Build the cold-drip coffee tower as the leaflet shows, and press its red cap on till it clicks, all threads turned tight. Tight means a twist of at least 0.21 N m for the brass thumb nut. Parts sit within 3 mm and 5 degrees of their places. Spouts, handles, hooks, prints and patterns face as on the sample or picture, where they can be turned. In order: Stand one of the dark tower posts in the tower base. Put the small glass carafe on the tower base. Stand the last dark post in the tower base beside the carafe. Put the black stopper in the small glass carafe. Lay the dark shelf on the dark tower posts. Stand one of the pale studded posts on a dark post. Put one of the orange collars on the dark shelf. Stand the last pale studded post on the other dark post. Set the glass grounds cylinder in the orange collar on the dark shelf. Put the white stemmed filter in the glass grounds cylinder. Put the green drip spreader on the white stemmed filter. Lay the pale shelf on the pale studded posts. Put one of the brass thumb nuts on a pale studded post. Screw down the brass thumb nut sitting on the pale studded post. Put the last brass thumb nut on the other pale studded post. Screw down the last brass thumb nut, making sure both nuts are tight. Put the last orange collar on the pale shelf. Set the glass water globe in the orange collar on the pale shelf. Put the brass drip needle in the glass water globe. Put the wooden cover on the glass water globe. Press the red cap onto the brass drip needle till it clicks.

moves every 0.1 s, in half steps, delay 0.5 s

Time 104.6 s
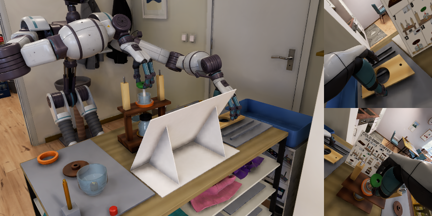C521 R478574517501600498564498423052t521522653i531595655m505594655e364540476 L572625550500600499437500578105t521505654i534379655m509379654e517588678

R500510498
R500510500
R500510500
R500512500
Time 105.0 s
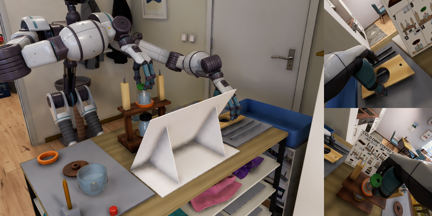C521 R478575517501600497564497423052t521522653i531595655m505594655e365541476 L572625550500600499437500578105t521505654i534379655m509379654e517588678

R500512500
R498512500
R498512500
R500512500
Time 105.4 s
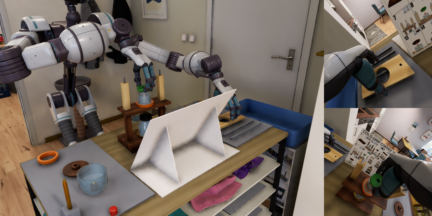C521 R478578517501600497564497423052t521522653i531595655m505594655e364542476 L572625550500600499437500578105t521505654i534379655m509379654e517588678

R500512500
R500512500
R500512500
R500510502e500498500
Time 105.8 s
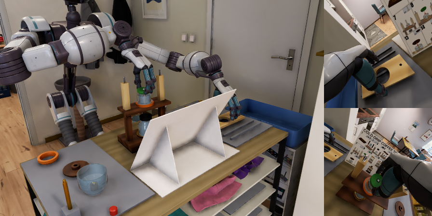C521 R478580516501600497564497423052t521522653i531595655m505594655e364544476 L572625550500600499437500578105t521505654i534379655m509379654e517588678

R498506502
hold
hold
hold
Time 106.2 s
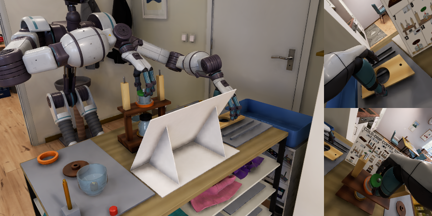C521 R478583516501600497564497423052t521522653i531595655m505594655e364545476 L572625550500600499437500578105t521505654i534379655m509379654e517588678

R500502500500498500500t501508499i499494499m501497499 L502520500
R500502500500496500500t500501500i500499500m500499500 L502538500
R500502500500496500500t500499500i500501500m500501500 L500546500
L500536498i500502500m500502500
Ri500501500m500501500 L500524498t500496500i500505500m500506500
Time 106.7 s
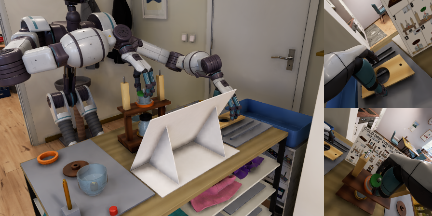C521 R478583517501600497564497423052t521522653i531595655m505594655e364545476 L572625550500600499437500578105t521505654i534379655m509379654e517588678

Rt500499500i500501500m500501500 L500512500t500493500i500508500m500509500
Rt500496500i500504500m500505500 Lt500490500i500509500m500510500
Rt500492500i500508500m500508500 Lt500491499i500505500m500500501
Ri500506500 Lt500496500i500501500m500502500
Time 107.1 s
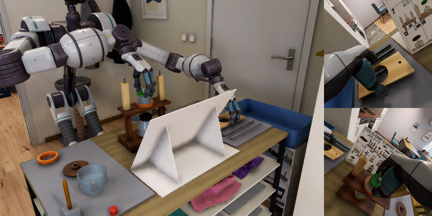C521 R478583517501600497565496424055t522520653i531596655m505595655e363545476 L572632550500600500437500578105t521505654i534379655m509379654e515591678

Rt500496500i499503500 Lt500485502i499507501m500508500
Rt500499500 Lt501474501i499514501m500515498
Lt501470500i499515500m500516498
R500498500 L500498500t501470499i499515500
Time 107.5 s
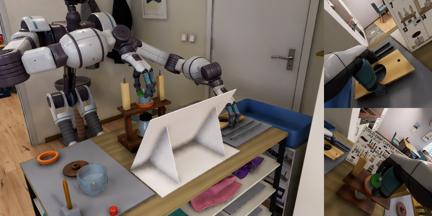C521 R478584517501600497565497424058t521519653i531598655m505597655e363545476 L572635550500600499437500578093t522500653i534387655m509386654e515592678

R500484500 L500486500
R500468500t500502500i500499500m501498500 L500468500
R498444500504500494500t500506500i500495500m501494500 L500444500
R494426500508500488500t500509500i500492500m500491500e480476494 L498426498
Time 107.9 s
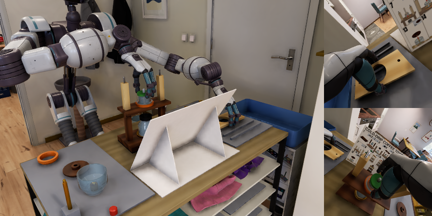C521 R478584517501600497565497424071t521512653i530604655m505603655e363545476 L572635550500600499437500578090t521498654i534388655m509387654e515592678

R490422494516500480500t500511500i500490500m500490500e456484488 L494406498
R486428490522502474500t500509500i500495500m500494500 L492394498
R480436486526502472500t500503500i500495500m500495500 L490392496500502500500
R478436482526502470500t500502500i500495500 L486392494e518460486
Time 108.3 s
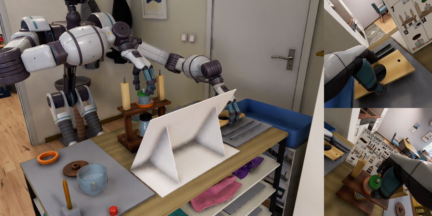C521 R478577517503600498565496424067t521514653i530602655m506601655e363543475 L573629550500600499437500578090t521498654i534388655m509387654e516590678

R472444476524502470500i500497499m500498499 L482394492
R462452472524502470500t501511498i500492498m500495498 L476394492
R450472466526502470500t500501500i500499500m500499500 L468398490
R444490460526502470500t500506499i500496500m500498500e372544504 L462398486502502500500
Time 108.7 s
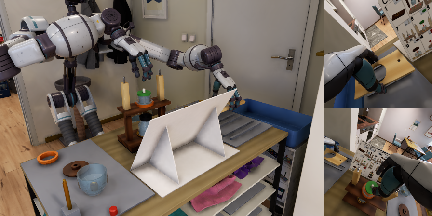C521 R476561516520597511564496423047t522525653i530593655m506591655e352542473 L571608549500600499438501578090t521498654i534388655m509387654e519583676

R442510456526502468500t499496501i500503501m500502501e364548514 L454404482
R442524458526502468500 L446408480
R444538460526502470500 L436418478500502502500
R448542464526502470500m500501500 L430422474
